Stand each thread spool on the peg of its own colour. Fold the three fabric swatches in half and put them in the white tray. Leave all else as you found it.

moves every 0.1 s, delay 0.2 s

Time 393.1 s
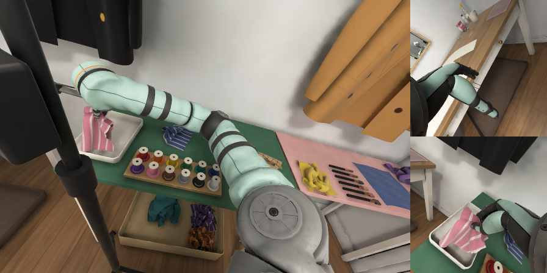C539 R441582352466594502498497600000t515538603i518551604m504547606e527563344 L365581260500600500589500454081t513510603i518411604m503411605e395548175 E445530

R500503510500501499500
R501502511500501499500
R501502512500501498500
R500502511
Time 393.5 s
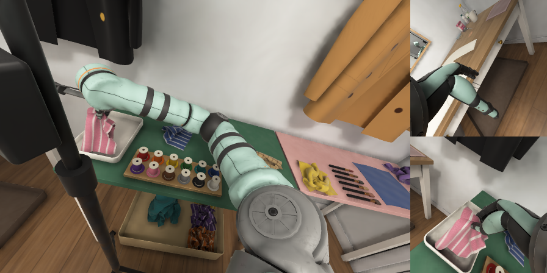C539 R441585358468595502499498600000t515538603i518551604m504547606e527565343 L365581260500600500589500454081t513510603i518411604m503411605e395548175 E445530

R500503510500501499500
R500504510500501499500
R499504510500500499500
R500504511500501499500
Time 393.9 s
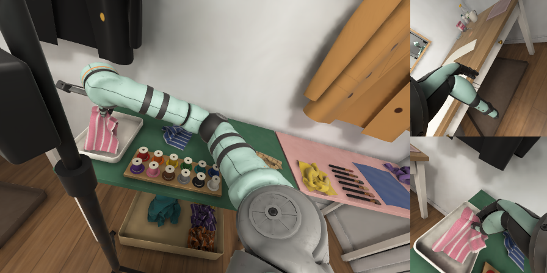C539 R440588363471596502500498600000t515538603i518551604m504547606e526565343 L365581260500600500589500454081t513510603i518411604m503411605e395548175 E445530

R500504510499501499500
R500504510
R500504510500501499500
R500505509500501498500
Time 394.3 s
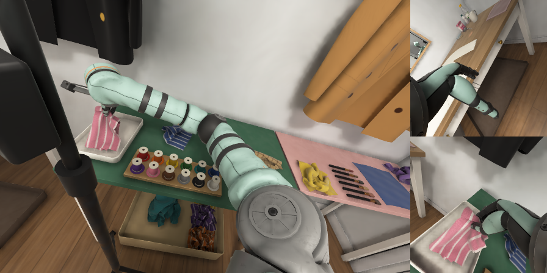C539 R440590368472596501501499600000t515538603i518551604m504547606e526566343 L365581260500600500589500454081t513510603i518411604m503411605e395548175 E445530

R499506508
R500505507500501499500
R500504506
R500503505
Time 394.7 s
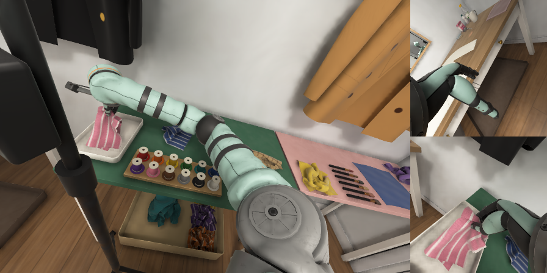C539 R439594372475597501502500600000t515538603i518551604m504547606e524567342 L365581260500600500589500454081t513510603i518411604m503411605e395548175 E445530

R500502504500500499500
R501501503
R501501502
R501500501
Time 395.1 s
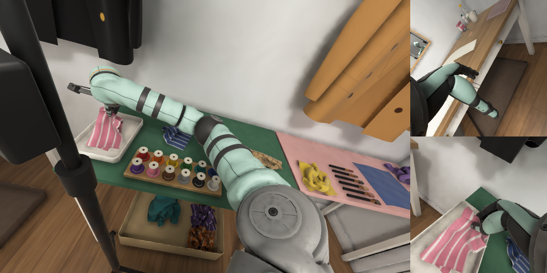C539 R439595374476597501502500600000t515538603i518551604m504547606e523567342 L365581260500600500589500454081t513510603i518411604m503411605e395548175 E445530

hold
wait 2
R501499500
hold
R500500501500501499500
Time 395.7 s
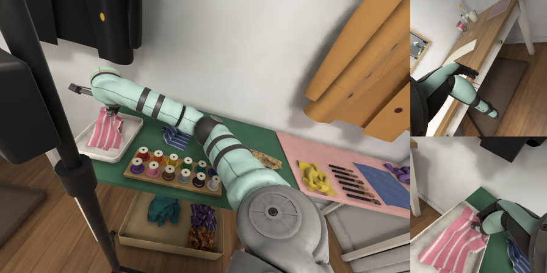C539 R439596375476597501502500600000t515538603i518551604m504547606e523567342 L365581260500600500589500454081t513510603i518411604m503411605e395548175 E445530

R500502502
R501503503
R501503504
R500504505500500499500
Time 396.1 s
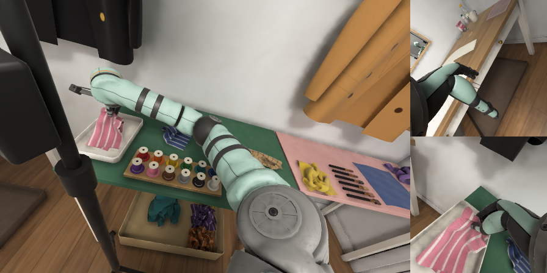C539 R439597376477597501503500600000t515538603i518551604m504547606e523567342 L365581260500600500589500454081t513510603i518411604m503411605e395548175 E445530

R500506505500501498500
R500506506
R500507507500501499500
R501507507
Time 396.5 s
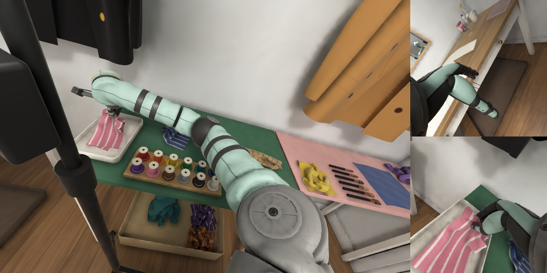C539 R439600379479598501504500600000t515538603i518551604m504547606e521568341 L365581260500600500589500454081t513510603i518411604m503411605e395548175 E445530

R500507507500501499500
R500508507500501498500
R500508506
R501508506501500499500
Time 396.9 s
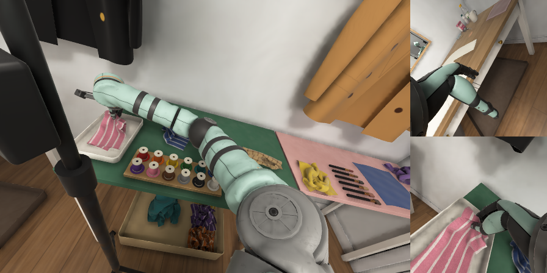C539 R438605383481598501506500600000t515538603i518551604m504547606e519569340 L365581260500600500589500454081t513510603i518411604m503411605e395548175 E445530

R501508506500501499500
R500508505500501498500
R500508505
R501508505500501499500
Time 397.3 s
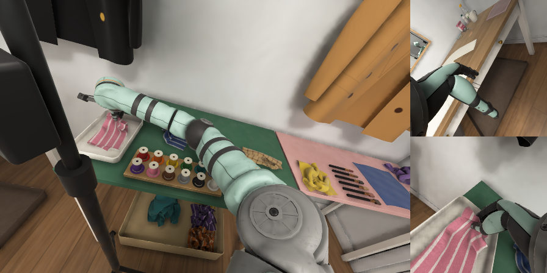C539 R438609385483598501506500600000t515538603i518551604m504547606e518570339 L365581260500600500589500454081t513510603i518411604m503411605e395548175 E445530

R501508504500501499500
R501507503
R501505502500500499500
R501504501
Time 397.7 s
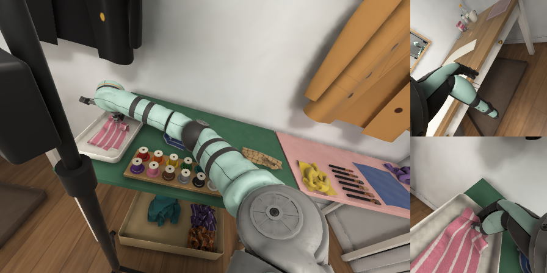C539 R438613388485599501507500600000t515538603i518551604m504547606e515571338 L365581260500600500589500454081t513510603i518411604m503411605e395548175 E445530

R500502500
R501501500500501500500
R501500500
R501499499
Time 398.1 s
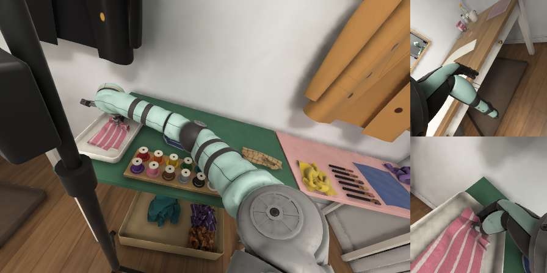C539 R438616389486599501508500600000t515538603i518551604m504547606e514571337 L365581260500600500589500454081t513510603i518411604m503411605e395548175 E445530

hold
hold
R501498500t501518491i499491497
R501498501t500509495i499496498m499497497
R502498501t499491500i500505500m499508499
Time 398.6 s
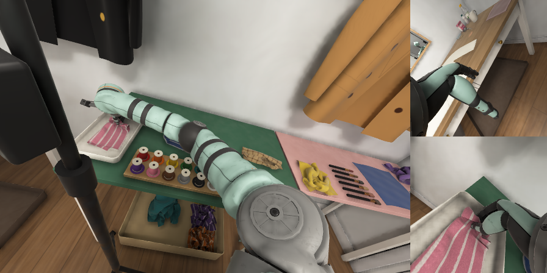C539 R438616389486599501508500600000t515538603i518551604m504547606e513571337 L365581260500600500589500454081t513510603i518411604m503411605e395548175 E445530

R502498501t498479501i500511501m499514499
R501498501t498476502i501512502
R501497501m500511500
Rt500492500
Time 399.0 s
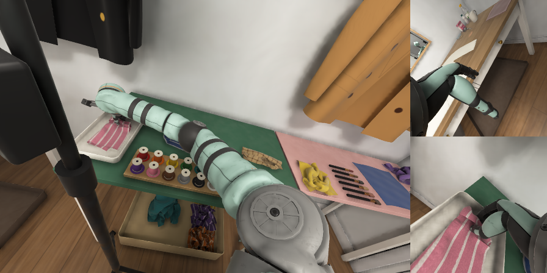C539 R438616390486599501508501600024t513523604i518560605m503558605e513571337 L365581260500600500589500454081t513510603i518411604m503411605e395548175 E445530

R501496499i500501500
R501494499500500499500
R501492499
R501490499
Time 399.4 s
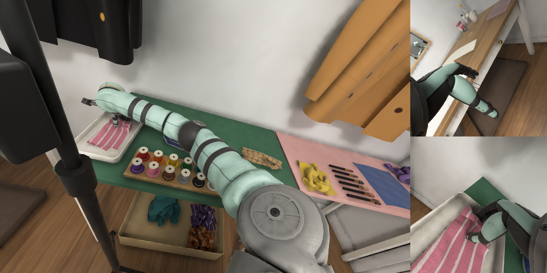C539 R438615390486599501508500600036t513515604i518564606m503564605e513571337 L365581260500600500589500454081t513510603i518411604m503411605e395548175 E445530

R501488500
R502486499500500499500
R502484497
R503484494500500499500
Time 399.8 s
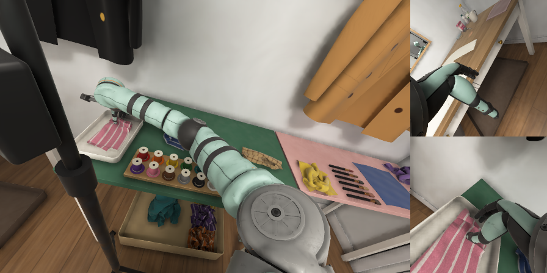C539 R439611391487599501508500600036t513515604i518564605m503564605e512569338 L365581260500600500589500454081t513510603i518411604m503411605e395548175 E445530

R504486491
R503491493
hold
R501498499
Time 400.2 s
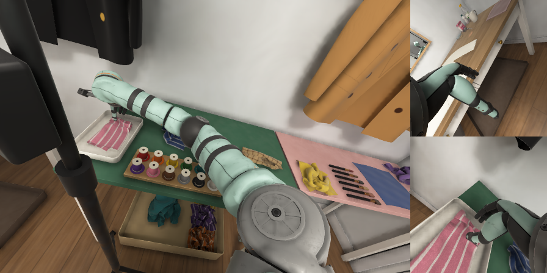C539 R439606388488599501508500600036t513515604i518564605m503564605e514568338 L365581260500600500589500454081t513510603i518411604m503411605e396548175 E445530

hold
R502498498
R504496492500500499500
R506494486
R506494484500500499500e505500503
R506495483500500499500
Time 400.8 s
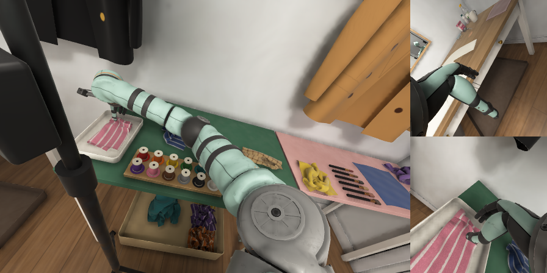C539 R440605386489599501508500600036t513515604i518564605m503564605e516568339 L365581260500600500589500454081t513510603i518411604m503411605e396548175 E445530

R506496483500500499500
R506496483500500499500
R507498483499500498500
R507500483
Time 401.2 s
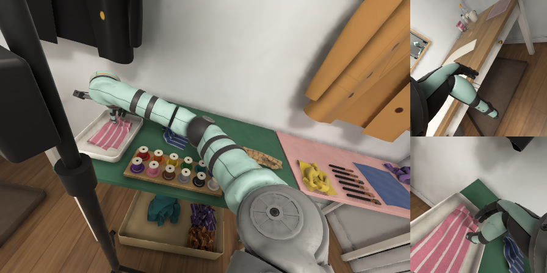C539 R442603380490600501508500600036t513515604i518564605m503564605e519568340 L365580260500600500589500454081t513510603i518411604m503411605e396547175 E445530

R506501484500500499500
R506501484500500499500
R506501484499500498500
R505501485
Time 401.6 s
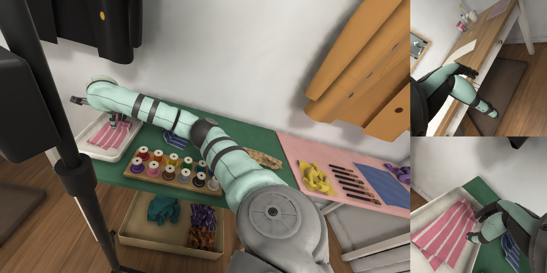C539 R445604372492600501508500600036t513515604i518564605m503564605e522570340 L365580260500600500589500454081t513510603i518411604m503411605e395548175 E445530

R505501487
R505500489500500499500
R504500491
R503500493
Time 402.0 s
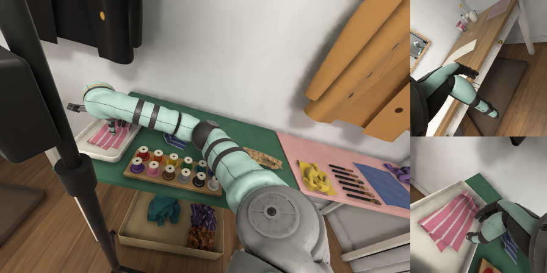C539 R447605367494600500508500600036t513515604i518564605m503564605e523571340 L365580260500600500589500454081t513510603i518411604m503411605e396548175 E445530

R502499495
R501498497
hold
hold
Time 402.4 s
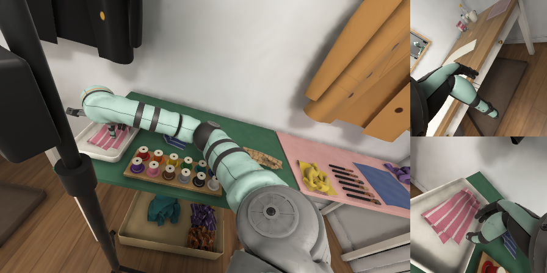C539 R448606364495600500508500600036t513515604i518564605m503564605e524572340 L365580260500600500589500454081t513510603i518411604m503411605e395548175 E445530

R501498499
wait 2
R501500499499500499500
R500502498499500498500
R500505498499500498500
R500507498499500498500
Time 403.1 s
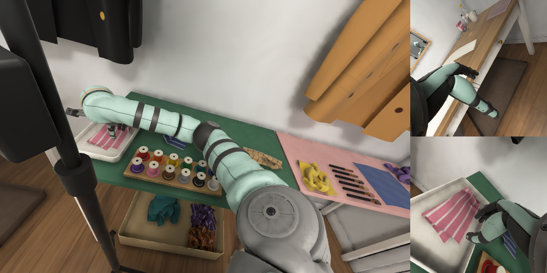C539 R448606363495600500508501600036t513515604i518564605m503564605e523572340 L365580260500600500589500454081t513510603i518411604m503411605e395548175 E445530

R500509498499500498500
R500511498499500498500
R500511498
R500510498
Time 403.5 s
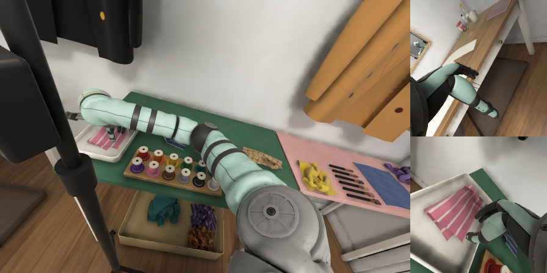C539 R448611363499600498508502600036t513515604i518564605m503564605e522574339 L365580260500600500589500454081t513510603i518411604m503411605e396548175 E445530

R501509499
R502507499
R501504499
R501501499
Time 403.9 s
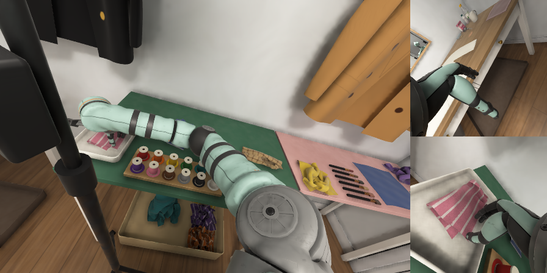C539 R448616363500600498508502600036t513515604i518564605m503564605e522576338 L365580260500600500589500454081t513510603i518411604m503411605e396548175 E445530

hold
hold
hold
R501499500
R501500500
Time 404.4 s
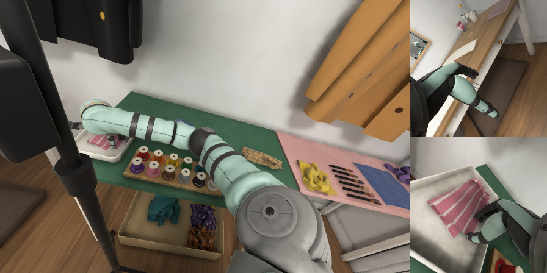C539 R448617362500600498508502600036t513515604i518564605m503564605e522576338 L365580260500600500589500454081t513510603i518411604m503411605e396548175 E445530

R500501499
R500501499
R501501499
hold
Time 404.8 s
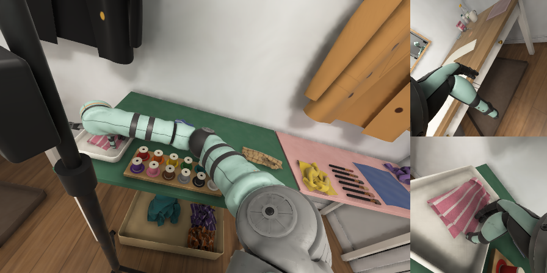C539 R448617363500600498508502600036t513515604i518564605m503564605e522576338 L365580260500600500589500454081t513510603i518411604m503411605e395548175 E445530

R501501499
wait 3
R501501499500500499500
R501501499503500499500
R501501499504500499500
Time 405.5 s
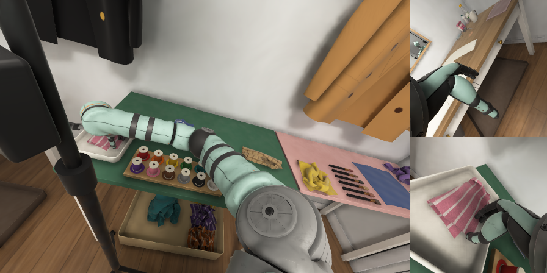C539 R447618363500600499508501600036t513515604i518564605m503564605e521577338 L365581260500600500589500454081t513510603i518411604m503411605e395548175 E445530

hold
hold
R501500499500500500500
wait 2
R501500500t500505500i500495500m500496500
